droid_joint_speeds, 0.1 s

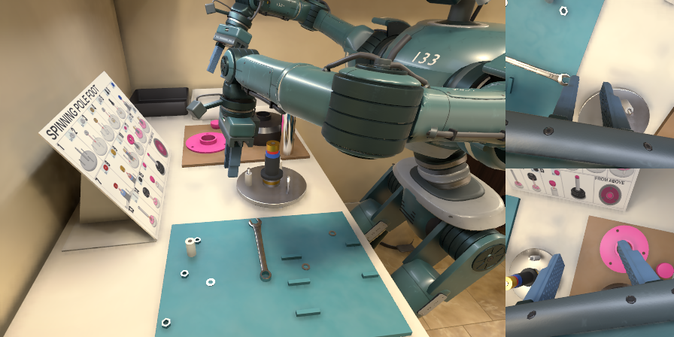R joints 132 71 -114 112 -80 71 15, 476 -300 266, 46 22 -86, 42 -91 0, 71. L joints 100 16 -96 92 -88 86 82, 474 17 141, 13 2 -99, 12 -99 0, 29. Torso joints 359. Base. Camera 517 580 477, -14 -85 -52, -99 16 0

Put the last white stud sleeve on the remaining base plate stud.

[0.00, 0.00, 0.00, 0.00, 0.00, 0.00, 0.00, 0.35, -0.23, 0.22, -0.06, -0.50, 0.02, -0.07, -0.95, 0.74, 0.000, 0.000, 0.000, 0.00]
